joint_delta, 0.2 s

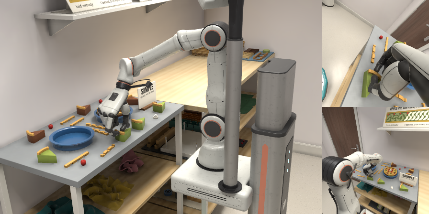R joints -5 -5 122 18 72 -115, 443 158 891, -2 -6 -100, 14 99 -6, 1, tips 25 49 154, 26 81 156, 9 61 96, -14 58 85, -30 58 77. Torso joints 365. Base. Camera -468 1327 1564, 48 -80 -35, -86 -50 -4

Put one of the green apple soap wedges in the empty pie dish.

R499497494494509505499t501506498i501493497m500500496r500501496l500501498 B500500500
